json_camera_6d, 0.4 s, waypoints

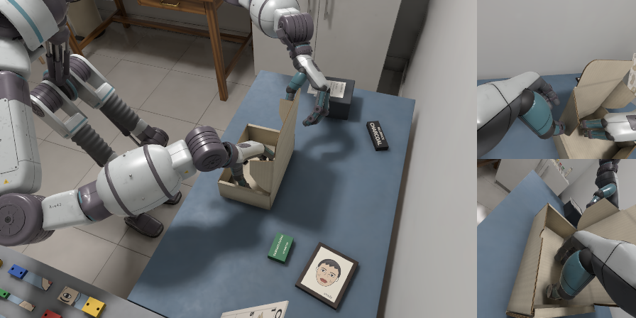R 54 57 1052, 31 72 62, 66 -63 41, 63, tips 21 17 154, 30 101 154, 6 99 155. L 172 -124 1043, -36 90 23, -84 -43 33, 41, tips 21 -27 153, 30 -88 155, 6 -88 155. Base. Camera 881, -8 -63 -78
{"right": {"position": [0.054, 0.057, 1.052], "rotation": [-0.687, -0.281, 0.670, 0.658, -0.632, 0.409], "gripper": 0.063, "thumb": [0.021, 0.017, 0.154], "index": [0.030, 0.101, 0.154], "middle": [0.006, 0.099, 0.155]}, "left": {"position": [0.172, -0.124, 1.043], "rotation": [-0.401, 0.075, -0.913, -0.841, -0.426, 0.334], "gripper": 0.041, "thumb": [0.021, -0.027, 0.153], "index": [0.030, -0.088, 0.155], "middle": [0.006, -0.088, 0.155]}, "base": [0.000, 0.000, 0.000]}

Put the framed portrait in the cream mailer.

{"right": {"position": [0.055, 0.070, 1.067], "rotation": [-0.684, -0.296, 0.667, 0.661, -0.637, 0.396], "gripper": 0.060, "thumb": [0.032, 0.018, 0.154], "index": [0.031, 0.098, 0.155], "middle": [0.006, 0.099, 0.155]}, "left": {"position": [0.197, -0.144, 1.061], "rotation": [-0.416, 0.072, -0.907, -0.844, -0.402, 0.355], "gripper": 0.041, "thumb": [0.021, -0.027, 0.153], "index": [0.030, -0.087, 0.155], "middle": [0.006, -0.088, 0.154]}, "base": [0.000, 0.000, 0.000]}
